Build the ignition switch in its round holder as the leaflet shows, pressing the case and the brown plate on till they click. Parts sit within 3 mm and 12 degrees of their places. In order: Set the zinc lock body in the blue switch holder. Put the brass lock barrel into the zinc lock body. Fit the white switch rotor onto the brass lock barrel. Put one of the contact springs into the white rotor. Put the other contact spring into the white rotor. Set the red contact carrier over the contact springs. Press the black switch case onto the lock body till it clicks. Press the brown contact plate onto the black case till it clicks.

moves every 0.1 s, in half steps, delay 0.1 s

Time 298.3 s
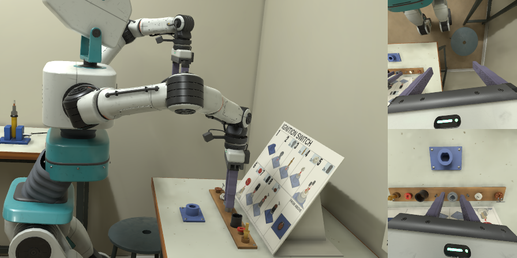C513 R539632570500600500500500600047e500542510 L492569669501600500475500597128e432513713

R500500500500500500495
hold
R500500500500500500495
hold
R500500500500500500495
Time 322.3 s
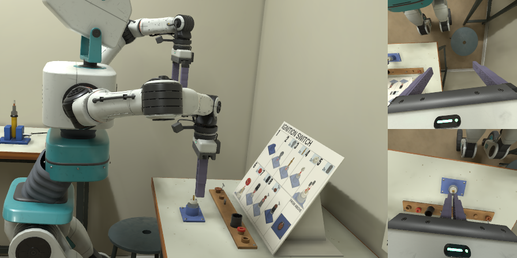C513 R516624562500600500485500599005e489544493 L492569669501600500475500597128e432513713

R501514502
R500512500
hold
hold
hold
R500502500500498500511
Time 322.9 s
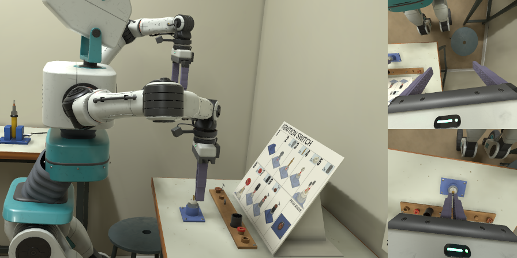C513 R516627562501600500485500599005e489545493 L492569669501600500475500597128e432513713

hold
R500502500500500500500
hold
hold
hold
R500482500
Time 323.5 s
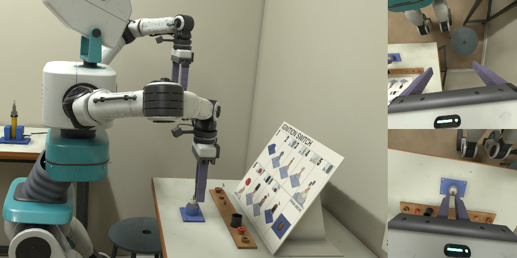C513 R516627562501600500484500599016e489545493 L492569669501600500475500597128e432513713

R505466504500500500503
R523468525
R547480551
R563500569e551482576
R569518577e554490589
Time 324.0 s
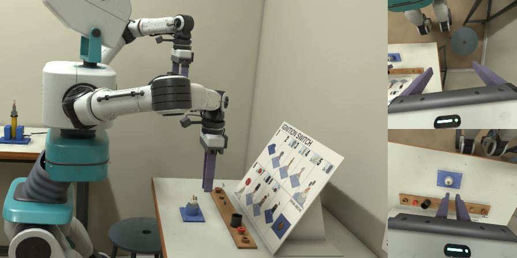C513 R524621569500600500484500599019e493542499 L492569669501600501475500597128e432513713

R560532568
R545538552
R526532526
R509522506502500499500
hold
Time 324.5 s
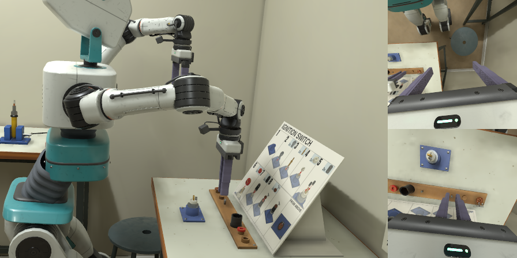C513 R536629583500600500484500599019e504543517 L492569669501600501475500597128e432513713

hold
R500500500
hold
R500502500
R500510500
R500520500
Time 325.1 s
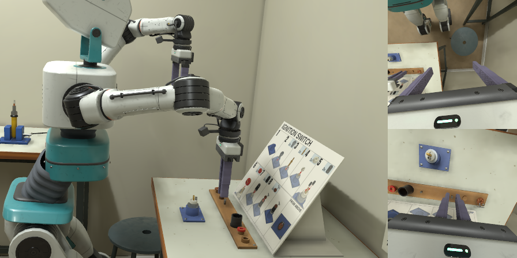C513 R535630583500600500484500599019e504544517 L492569669501600500475500597128e432513713

R500524500
R500522500
R500512500
R500504500
hold
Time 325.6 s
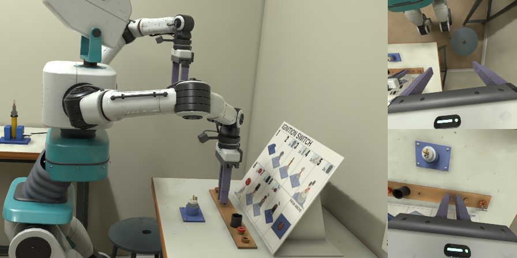C513 R535635583500600500484500599019e505546517 L492569669501600500475500597128e432513713

R500500500500500500481
hold
hold
hold
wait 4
R500486500
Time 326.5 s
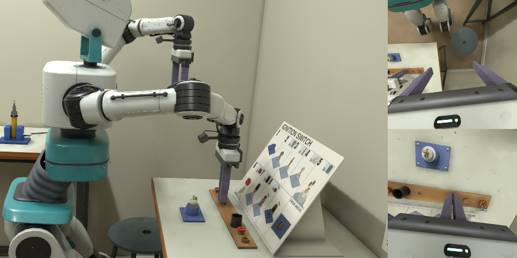C513 R535635583500600500484500599005e505546517 L492569669501600500475500597128e432513713

R498470497
R480458484
R461456468e474474460
R444460453e463476443
R430466443
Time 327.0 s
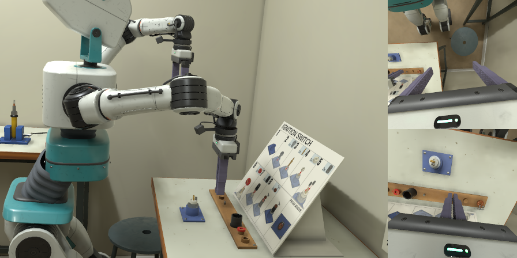C513 R531627579501600500484500599005e502542512 L492569669500600500475500597128e432513713

R425472439
R425476439
R435490447
R450506459
R470514476
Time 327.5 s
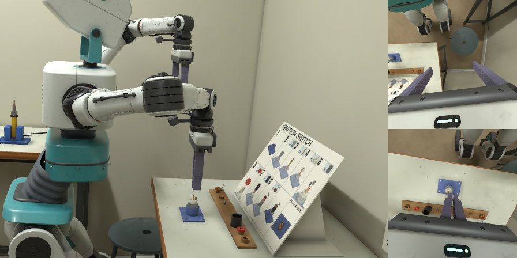C513 R512620564501600501484499599005e488543492 L492569669500600500475500597128e432514713

R490516492
Re502496503
hold
R501500502
hold
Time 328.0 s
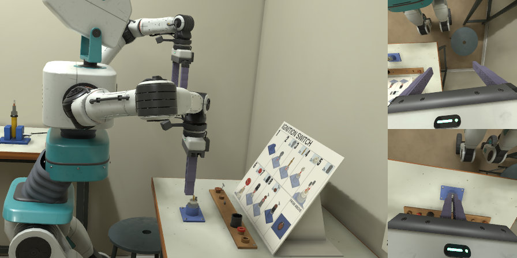C513 R508623561500600500484500599005e486544490 L492568669501600500475500597128e432513713

hold
R500506500
R500510500
R500512500
R500514500
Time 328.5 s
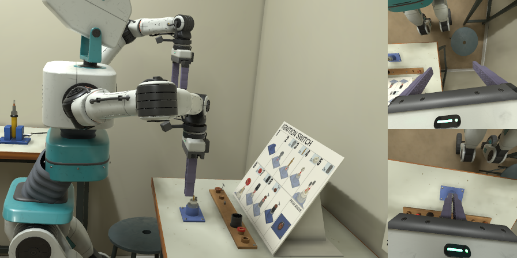C513 R508624561500600500484500599005e486544490 L492569669501600500475500597128e432513713

R500514500
R500512500
hold
R500502500
hold
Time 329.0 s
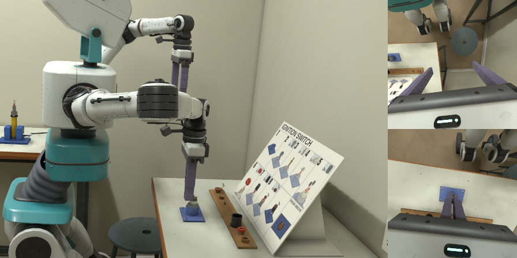C513 R508627561500600500484500599005e487546490 L492569669501600500475500597128e432513713

hold
R500502500500500500510
hold
hold
R500500500
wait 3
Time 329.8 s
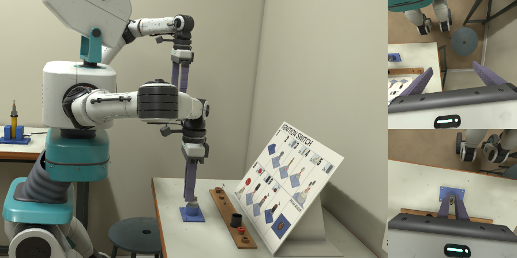C513 R508627561500600500484500599015e487546490 L492569669501600500475500597128e432513713

R500480500
R505462497500500500520
R530462476500494500500
R561474454500486500500
R583490437500482500500e487510487
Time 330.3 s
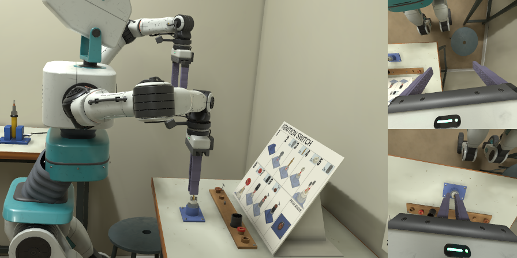C513 R513620557500600500481500598015e485545488 L492569669501600500475500597128e432513713

R596504427500482500500e493510493
R599512425500480500500e499506498
R596518427499480498500e508508505
R583524437498484497500
R566530451497488499500
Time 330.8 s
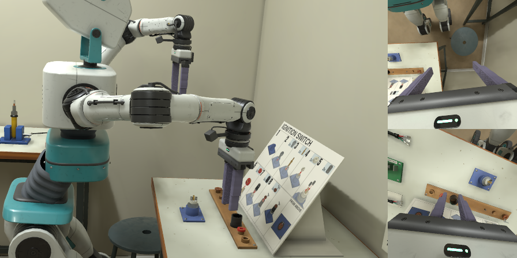C513 R539622538499600501464499593035e483547486 L492568669501600500475500597128e432514713

R538528473499492498500
R512520492
R500510500
hold
R501502502
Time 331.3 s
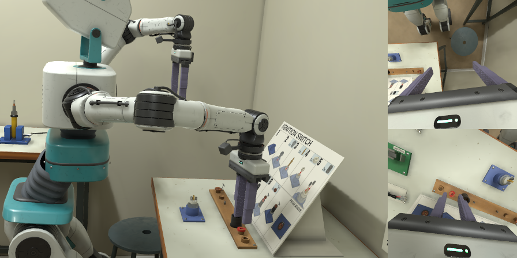C513 R545627533500600501459499591035e486550488 L492569669501600500475500597128e432514713

hold
R500502500
R500516500
R502530499
R502536499
R500534500
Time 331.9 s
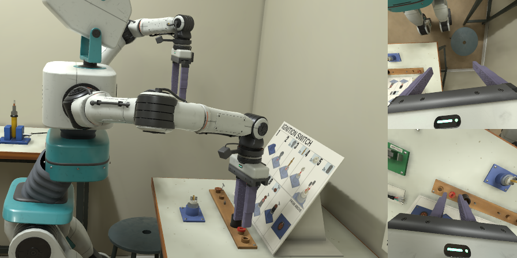C513 R546631533500600500459500591035e486551488 L492569669501600500475500597128e432514713

R500520500
R500506500
hold
R500500500500500500496
R500500500
hold
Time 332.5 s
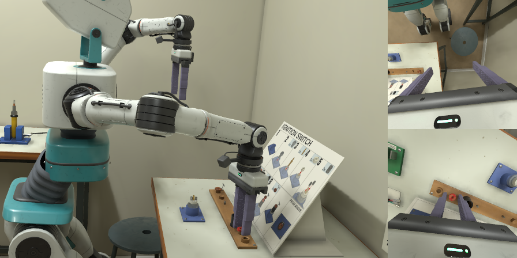C513 R546636533500600500459500591035e487552488 L492569669501600500475500597128e432514713

hold
R500500500500500500496
hold
R500500500500500500496
hold
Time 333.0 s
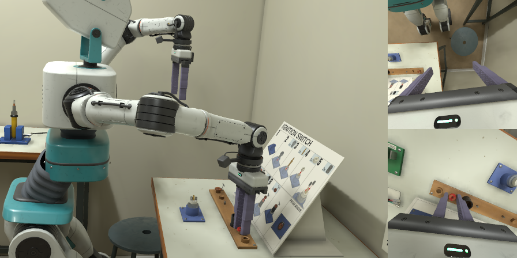C513 R546636533500600500459500591023e487552489 L492569669501600500475500597128e432514713

R500500500500500500496
hold
R500500500500500500496
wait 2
R500480500
R498460501500502500500
R488446510500512500500
R475442521498526501500e492476498
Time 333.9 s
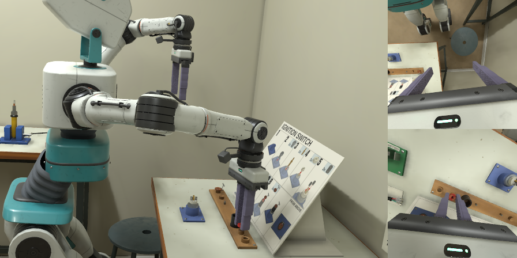C513 R546631533500600500460500592022e486551488 L492569669500600500475500597128e432514713

R462452534498540501500e492476498
R450468544500552500500e491482497
R443482548501562502500
R440488551501566502500
R439488553501566502500
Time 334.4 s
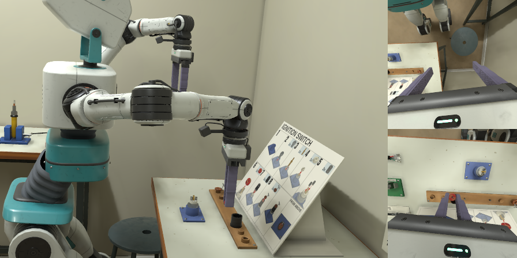C513 R534620543501600500500500600022e484546487 L492569669500600500475500597128e432514713

R438490552501566502500
R440492551501564502500
R445496547503560501500
R452506540503552501500e507480515
R461516532501542502500e511484517
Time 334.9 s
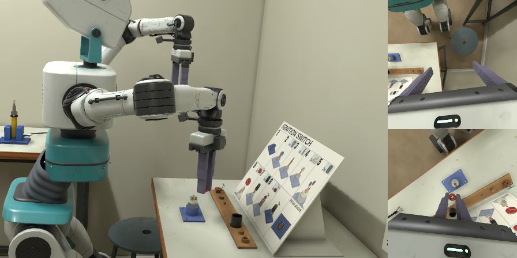C513 R518618556501600500558500582022e485543489 L492569669500600500475500597128e432514713

R479518518500524500500e509496511
R494518506e505504504
R500510500e502506499
hold
R500500500500500500500
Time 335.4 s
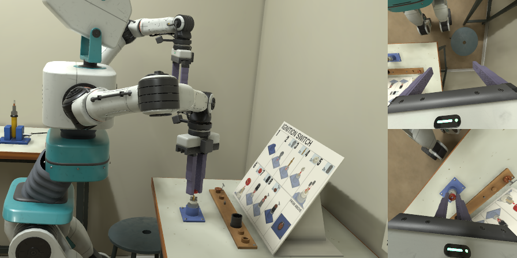C513 R512622561500600500573500569022e487542491 L492569669500600500475500597128e432513713

hold
R500502500
R500506500500502500500
R501512502
R501516502
R500518500
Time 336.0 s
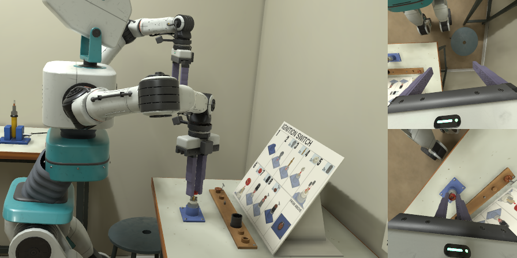C513 R512623561500600500573500568022e487542492 L492569669501600500475500597128e432513713

R500512500
hold
hold
R500502500500500500510
R500502500500500500509
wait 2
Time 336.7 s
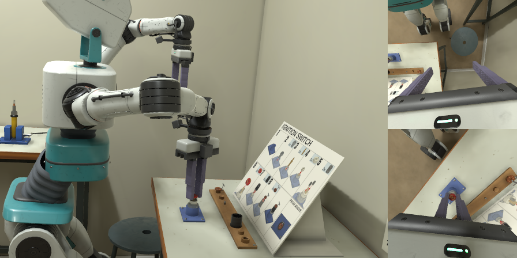C513 R512626561501600500573500568022e488543492 L492569669501600500475500597128e432513713

hold
hold
hold
hold
R502482499
R505466497500500500517
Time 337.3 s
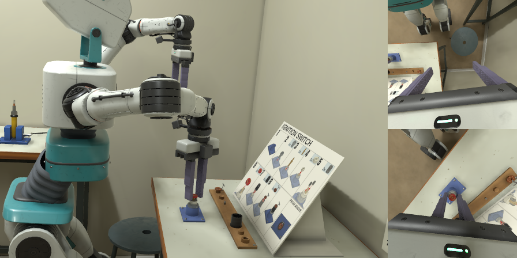C513 R512625561500600500573500568031e488543492 L492569669500600500475500597128e432513713

R525466487500494500500
R549476473500488500500
R571492462500482500500
R583506456500480500500
R585514455500480500500e510506508
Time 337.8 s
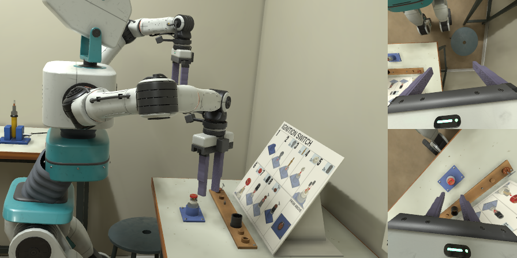C513 R525619555500600500566500575048e486543490 L492569669501600500475500597128e432513713

R580520458500480500500e513502513
R568526466499484498500
R552530474499488498500
R528526484499492498500
R508520495
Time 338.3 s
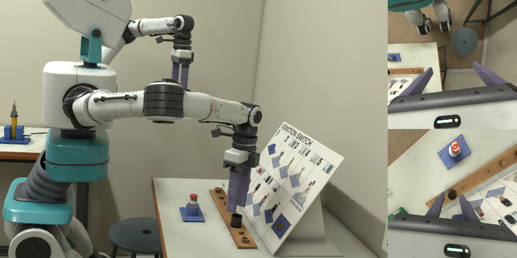C513 R543626545499600500554500584048e490545493 L492569669501600500475500597128e432514713

R500510500
R498504501
hold
hold
R500516500
R500532500
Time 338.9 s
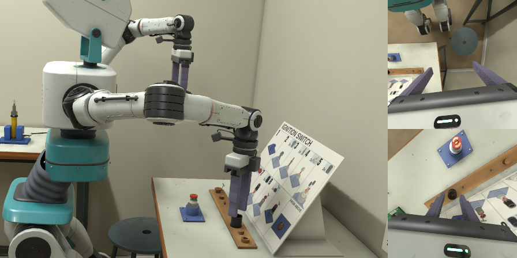C513 R543628545500600500553500585048e490546493 L492569669501600500475500597128e432514713

R500538500
R500534500
R500520500
hold
hold
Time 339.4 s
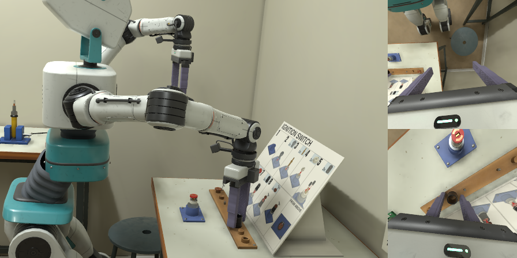C513 R543636545500600500553500585048e491549494 L492569669500600500475500597128e432514713

R502498499500500500460
R502498499500500500460
R501500502500500500460
hold
hold
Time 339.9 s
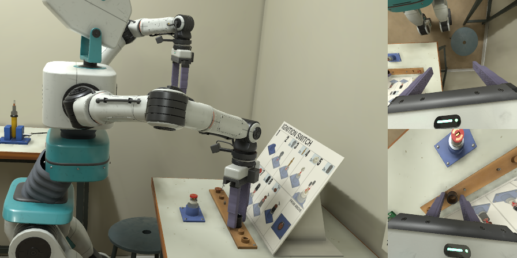C513 R543636545500600500553500585039e491549494 L492569669501600500475500597128e432514713

R500500500500500500470
hold
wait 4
R500488500
R496474500
R478460510
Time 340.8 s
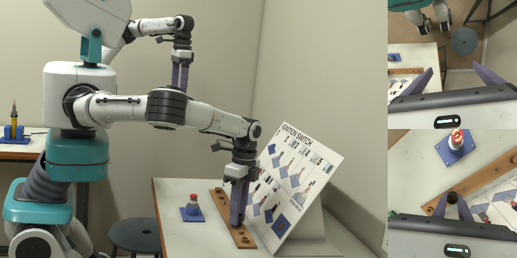C513 R543634545500600500553500585029e491549494 L492569669500600500475500597128e432514713

R457452523
R439450534
R424454541e485478491
R417458544e486476493
R414462543e489478498
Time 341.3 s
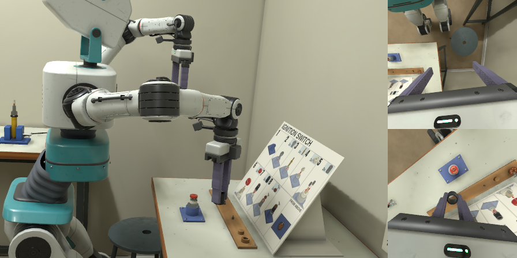C513 R528621553501600500553500585029e487545491 L492568669500600500475500597128e432513713

R423478540
R438494533
R467508519
R490514506
R500512500
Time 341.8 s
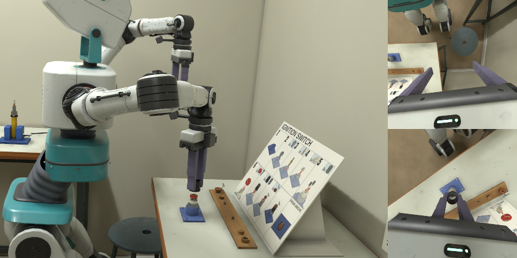C513 R512619561500600500553500585029e486541491 L492569669500600500475500597128e432514713

hold
R500500500
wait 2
R500504500
R503512501
R500518500
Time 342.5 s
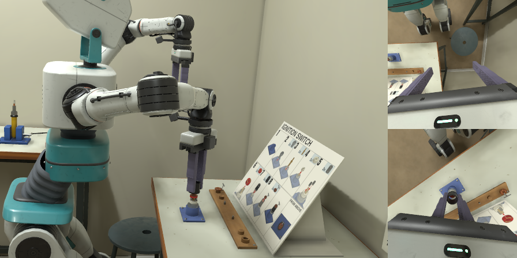C513 R512620561500600500553500585029e487542491 L492569669501600500475500597128e432514713

R500520500
R500522500
R500524500
R498526501
R500522500
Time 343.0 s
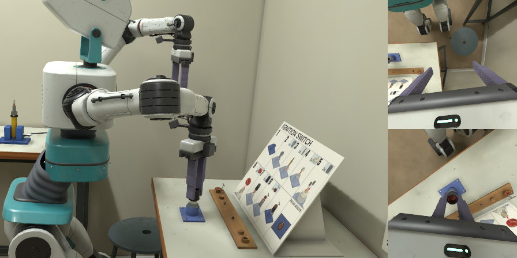C513 R512626561500600500553500585029e488544492 L492569669501600500475500597128e432514713

R499514498
hold
R500502500
hold
R500504500
R500510500
R500518500
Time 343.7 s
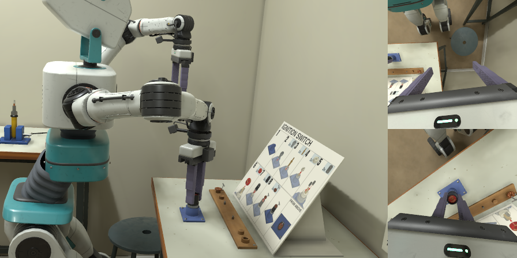C513 R512629561500600500553500585029e488545492 L492569669501600500475500597128e432514713

R500524500
R500530500
R500530500
hold
hold
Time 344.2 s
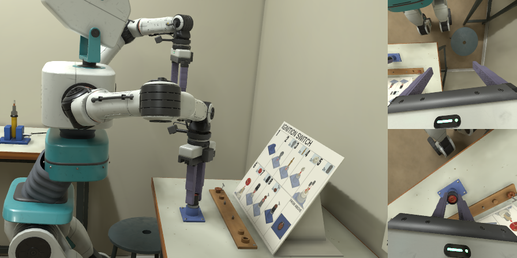C513 R512629561500600500553500585029e489545492 L491568669501600500475500597128e432514713

R500520500e502498503
R500510500
R500500500
R500492500
R500490500
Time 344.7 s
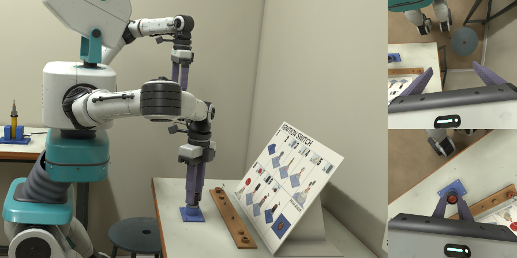C513 R512629561500600500553500585029e488544492 L492569669500600500475500597128e432514713

hold
hold
hold
R501504502
R501508502
R500506500
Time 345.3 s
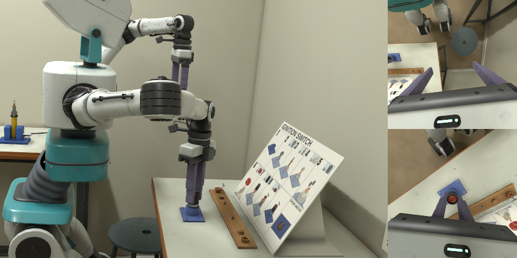C513 R512628561500600500553500585029e488544492 L492568669501600500475500597128e432514713

hold
hold
R500500500500500500512
hold
hold
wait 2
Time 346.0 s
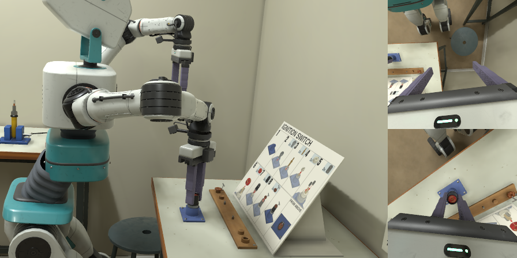C513 R512629561500600500553500585041e488544492 L492569669501600500475500597128e432514713

hold
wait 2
R500490500
R500478500
R500464500
R503456505500498500500
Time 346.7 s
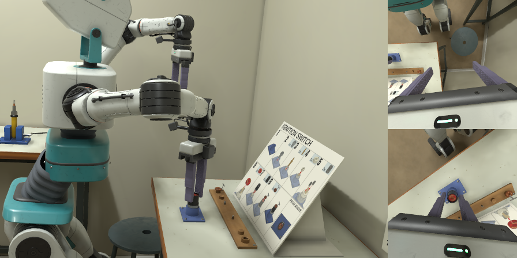C513 R512625561500600500553500585041e488544492 L492569669500600500475500597128e432514713

R517462530500486500500
R533474562500474500500
R544490583500466500500e554470584
R549502595500460500500
R553508601500456500500
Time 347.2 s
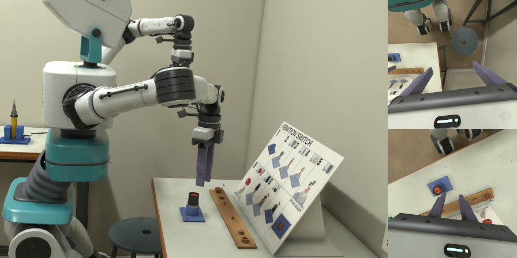C513 R520618576500600500534500594041e495538503 L492569669501600501475500597128e432513713

R555512605502454499500
R556514602502456499500
R550518594502460499500
R544524579502466499500
R534528561501474497500
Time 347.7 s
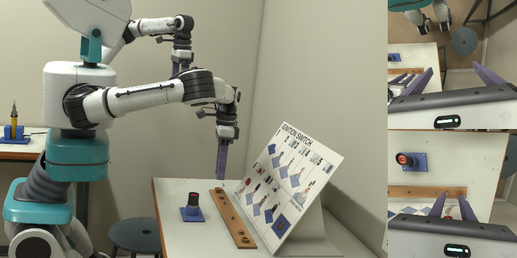C513 R534622603499600500494500600041e507541532 L492569669501600501475500597128e432513713

R520526535501486497500
R508520509
R503512498
R502504499502500499500
R500500500
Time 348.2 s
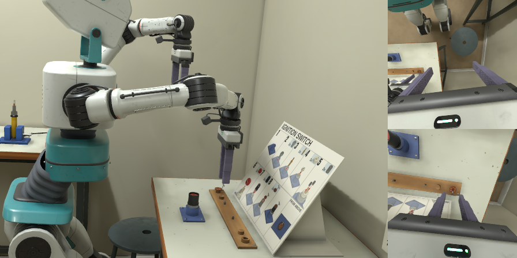C513 R538627609500600500485500599041e510545541 L492569669501600501475500597128e432513713

hold
R500502500
R500510500
R499520498
R499522498e502502506
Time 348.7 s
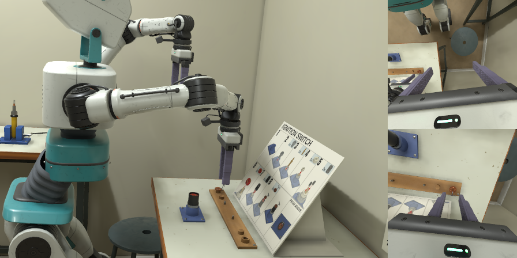C513 R538628609500600500485500599041e510546541 L492569669501600500475500597128e432514713

R502520499
R501512502
hold
R500500500
R500498500500500500496
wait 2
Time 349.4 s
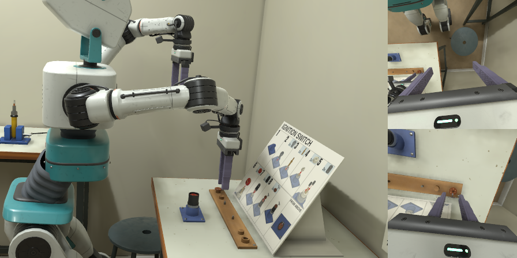C513 R538632609500600500485500599041e510547542 L492569669501600500475500597128e432513713

hold
R500500500500500500496
hold
R500500500500500500496
hold
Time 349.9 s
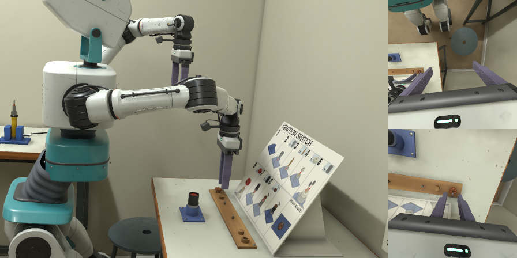C513 R538632609500600500485500599033e510547542 L492569669501600500475500597128e432513713

R500500500500500500496
hold
R500500500500500500496
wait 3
R500490500
R500476496
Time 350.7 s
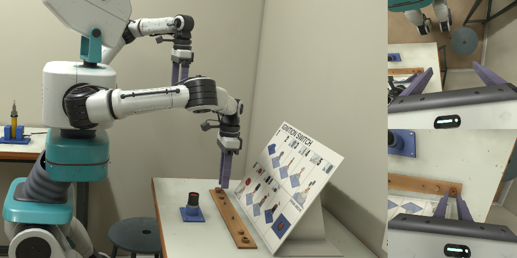C513 R538632609500600500485500599026e510547542 L492569669501600500475500597128e432513713

R487464473
R475458447
R466458424
R459464410
R455468400
